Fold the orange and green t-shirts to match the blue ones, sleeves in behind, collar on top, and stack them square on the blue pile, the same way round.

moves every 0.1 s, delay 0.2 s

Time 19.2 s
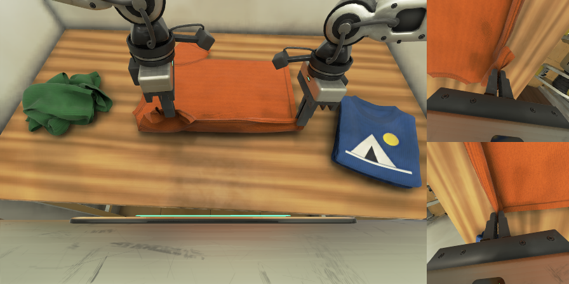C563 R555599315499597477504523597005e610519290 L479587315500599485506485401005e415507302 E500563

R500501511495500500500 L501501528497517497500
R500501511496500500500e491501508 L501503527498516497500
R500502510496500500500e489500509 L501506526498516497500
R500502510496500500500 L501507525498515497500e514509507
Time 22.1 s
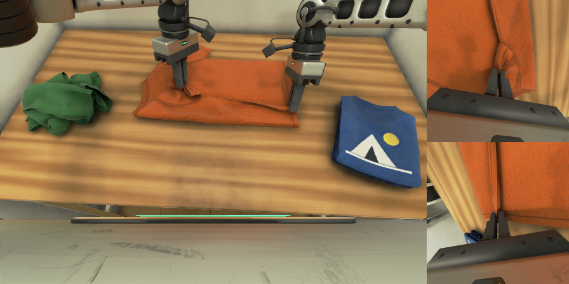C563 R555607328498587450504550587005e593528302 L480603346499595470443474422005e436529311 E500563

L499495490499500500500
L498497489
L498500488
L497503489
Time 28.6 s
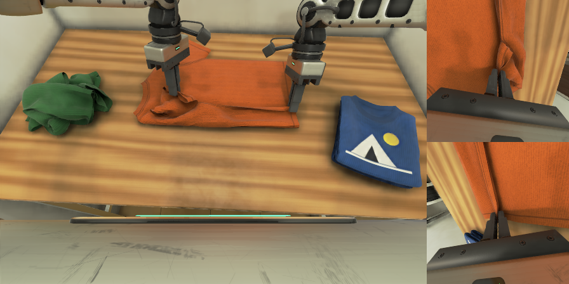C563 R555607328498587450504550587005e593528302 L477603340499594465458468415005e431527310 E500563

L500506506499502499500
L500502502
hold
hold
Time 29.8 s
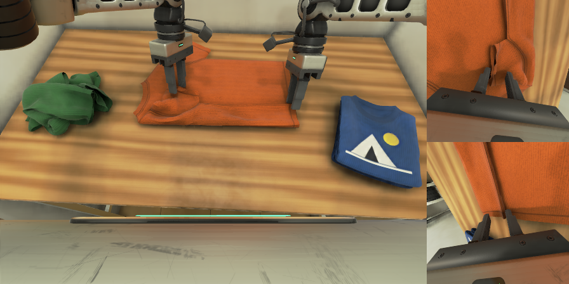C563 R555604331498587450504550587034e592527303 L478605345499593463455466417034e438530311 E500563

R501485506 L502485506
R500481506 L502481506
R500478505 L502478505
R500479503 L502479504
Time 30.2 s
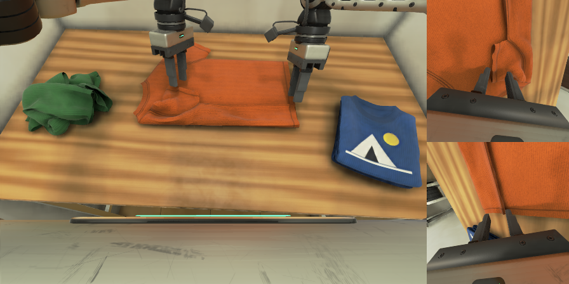C563 R555598333498587450504550587034e591525303 L479599348499593463455466417034e440528311 E500563

R500487501 L501486502
hold
R500500500
hold
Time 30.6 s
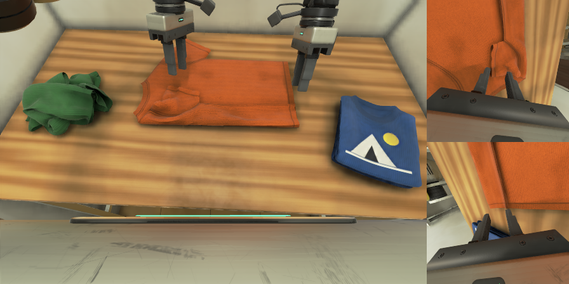C563 R555592334498587450504550587034e592522303 L479593349499593463455466417034e440525311 E500563

L500500501
R500500504501500500500 L500500505501497499500
R501500508502500500500 L500501509503494498500
R501500510503500500500 L499501512505492498500
R501501511504500500500 L500500514505491498500
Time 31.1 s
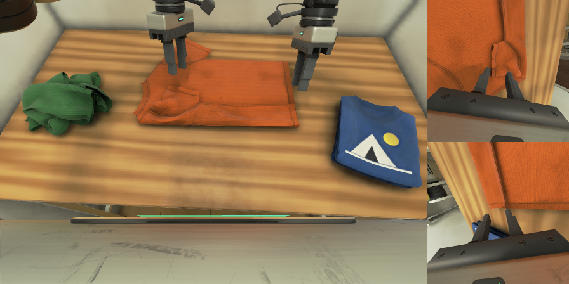C563 R555592335498587451504549587034e591522303 L479593350501593464457468416034e440525311 E500563

R501501512504500500500 L501499516506490497500
R501500512504500500500 L501500517506489496500
R500500513505500500500 L500500517506488496500
R500500514505500500500 L500501517507488497500
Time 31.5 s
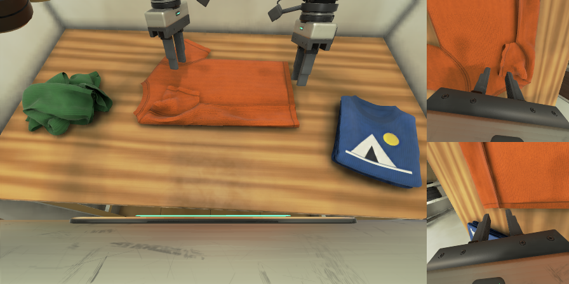C563 R556593340498590456504544590034e590522304 L479593356509596472468477408034e438525311 E500563

R501501514505500500500 L500501518508487497500
R501501515506500499500 L500500519508486496500
R501501515506500499500 L500500520508486495500
R501501515506500500500 L500500520508486495500e491497499
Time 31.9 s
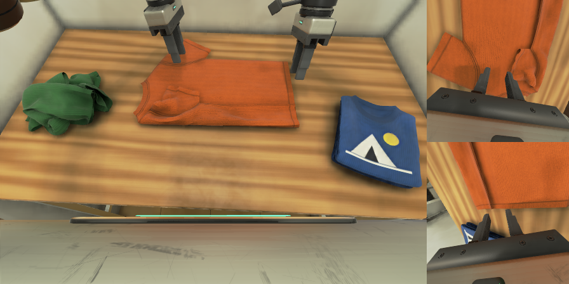C563 R556593346498593463504538593034e588522305 L479593364518597485486488402034e434525310 E500563

R501502515506500500500 L500500519508485496500
R500501515506500500500 L500500519508485496500
R500501515506500500500 L500501519509485495500
R501502515506500500500 L500501519509485495500
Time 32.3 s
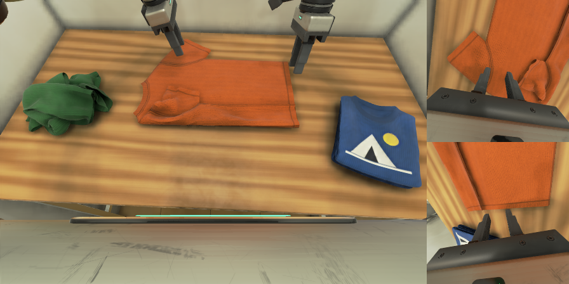C563 R556593353499596471504529596034e586522306 L480593372526596502507500400034e431525310 E500563

R501502514506500500500 L501500518509485496500
R501502514506500500503 L501500518509485496500
R501502514506500499500 L500501517509485495500
R500503513506500499500 L500501517508485495500
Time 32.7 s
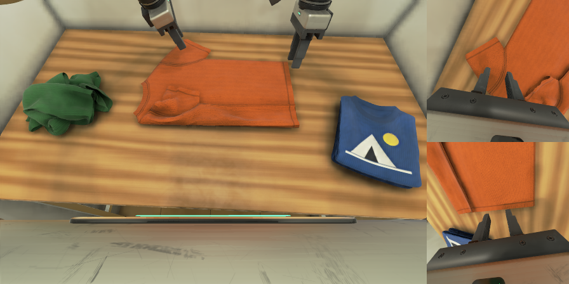C563 R557594359499598479504521598034e585523306 L480593381530593521530512405034e427524309 E500563

R500503512506500500500 L500501516508485496500
R501503512506500500500 L501501516508485496500
R501503512505500500500 L501501515508485496500
R500504511504500500500 L500502514507486495500
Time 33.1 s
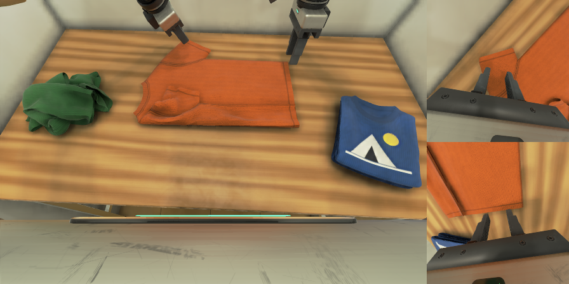C563 R557595365499599488504512599037e584523307 L480594388529587539551520416034e426524309 E500563

R500507510504500500500 L500503513504488493500
R501510509503500500500 L500506512500490491500
R501511508503500500500 L501510511498491490500
R500511508503500499500 L501513510498492490500
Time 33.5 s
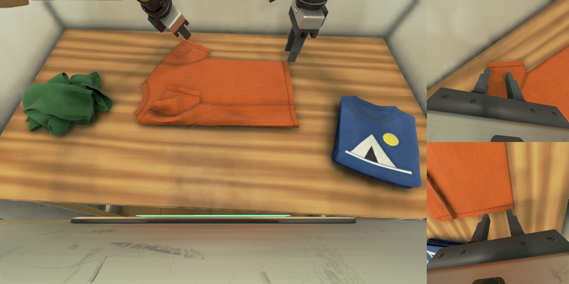C563 R557598369499600494504506600037e582525307 L480595394528581551568521430034e428525309 E500563

R500511507 L500513509498493490500
R500511506502500500500 L499513508498493491500
R500509506 L500512507498494492500
R500508505502500500500 L501510506499495494500
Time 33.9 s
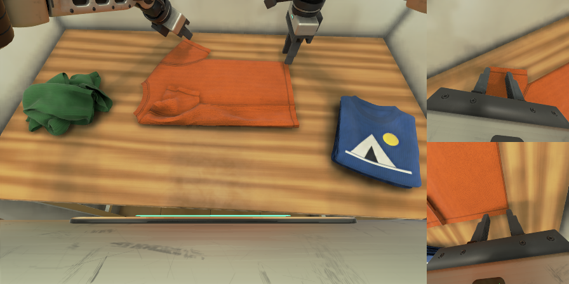C563 R557603373500600497504502600037e579529308 L480600398534578552578507438034e430534309 E500563

L500506504499497496500
hold
R501500500
hold
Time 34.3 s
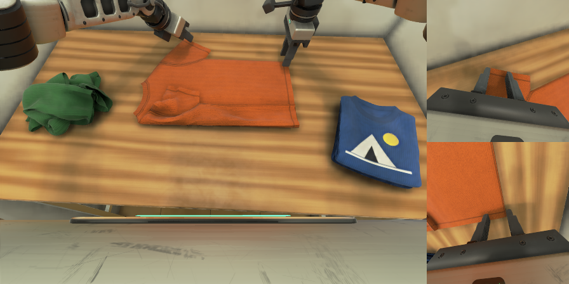C563 R557605374500600500504500600037e578530308 L480604400537577553582499443034e432538309 E500563

hold
hold
R500502500 L500502500500500500503
R500505500 L500505500
R499507500 L500507500
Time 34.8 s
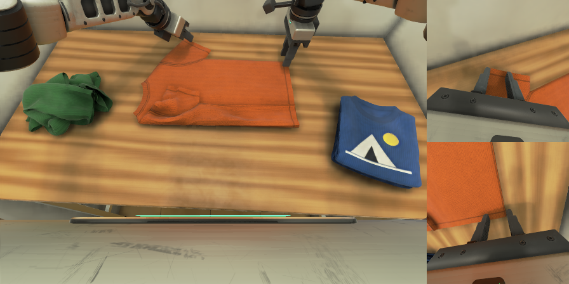C563 R557605374500600500504500600037e578530308 L480604400537577552582500443034e433538309 E500563

R500508500 L500508500
R500508500 L500508500
R500508500 L500508500
R500506500 L500507500
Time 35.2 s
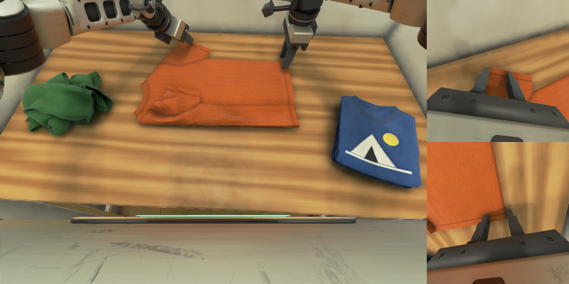C563 R557608374500600500504500600037e577532308 L480607400537577552582499443037e434540309 E500563

R500505500 L500505500
R500504500 L500503500
hold
hold
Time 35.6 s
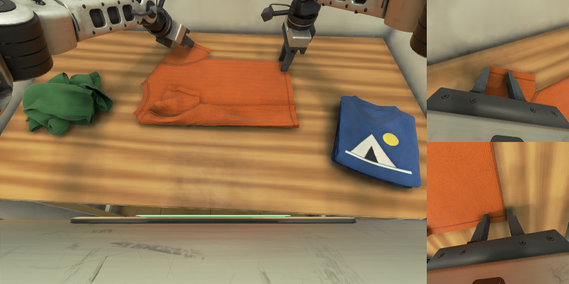C563 R557610375500600500504500600037e576534309 L480609400537576553582499443037e435542309 E500563

R500504498500500500493 L501503499500500501496
R500504496500500500490 L503503498500500501490
R500504496 L503504497
R500504497500500500494 L503504498499500500494
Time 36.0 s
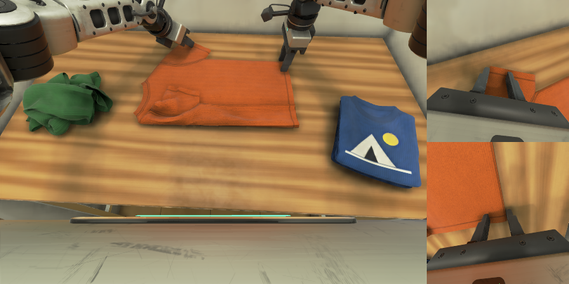C563 R557610374500600500504500600027e577533308 L481609400537576553582500443027e435541309 E500563

R500504496 L503503497
R500504497500500500496 L503504498499500500496
R500504496 L503503498
R500504497500500500495 L503503498500500501494
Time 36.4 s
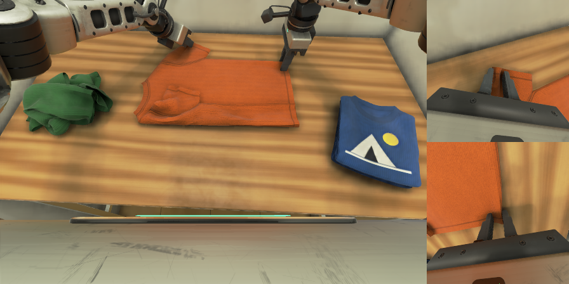C563 R557610373500600500504500600017e579532308 L482609399537576553582499443017e434541309 E500563

R500504496 L503503497
R500504496500500500495 L503504497499500500496
R500504495 L503504497499500500500
R500504496499500500503 L502504498499501501503
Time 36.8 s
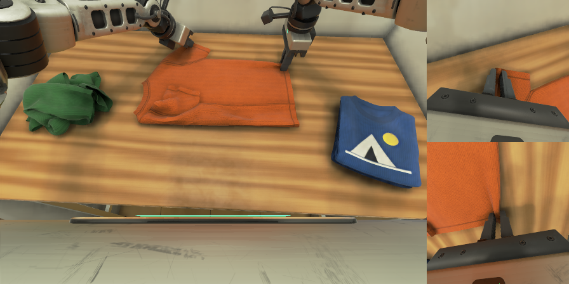C563 R557610371500600500504500600005e581531307 L483609399537576553582500443005e434540309 E500563

L502504498
L501504498499500500500
R501504499500500500495 L501504498499500500495
hold
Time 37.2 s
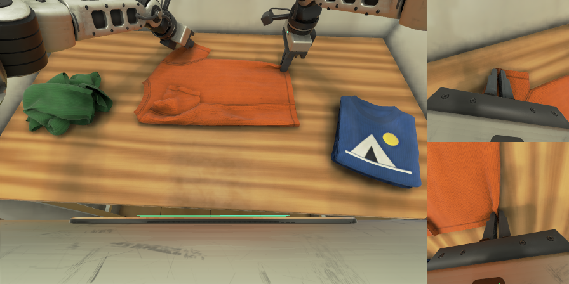C563 R557610371500600500504500600006e582531307 L484609398537576553582500443006e434540309 E500563

hold
hold
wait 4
R501500499500500500500 L500498498500503501500
R501497498501500500500e505492499 L500492497501505503500
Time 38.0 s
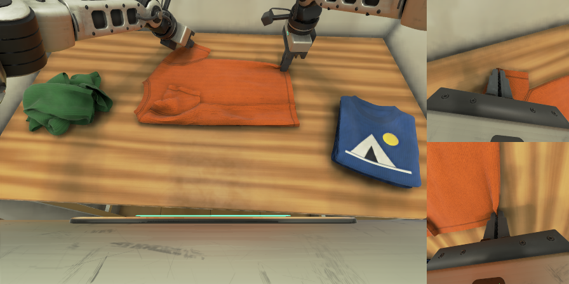C563 R557610371500600501504499600003e582531307 L484609398537576553582500443003e434540309 E500563

R500495498502500500500 L500488496502507503500
R500494498502500500500 L500487495502508503500
R500495498502500500500 L499488495502508504500
R500495498503500500500 L500488494502509504500
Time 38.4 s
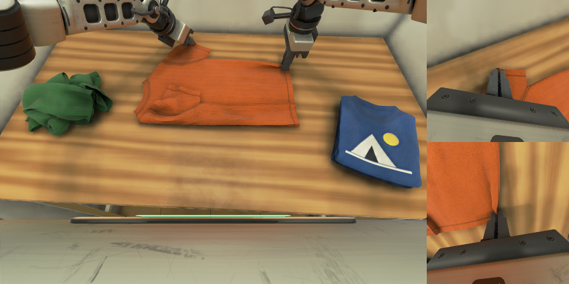C563 R557608370500600503504497600003e585528306 L484605396539577551576504435003e430537309 E500563

R500494497503500500500 L500487492503510504500e489486498
R500494497503500500500 L499486490503510504500e488487499
R500494497503500500500 L499485489503510505500e487486497
R500494496504500500500 L499486487503511505500
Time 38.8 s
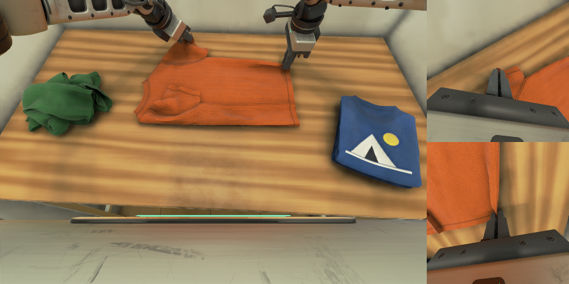C563 R557606368500600507504493600003e588525305 L483599393541577549566512426003e426531308 E500563

R500494495504500500500 L499487485503512505500
R500494494504500500500 L500487483503512505500
R500494494504500500500 L499487482503512505500
R499494493504500500500 L499487480503513505500
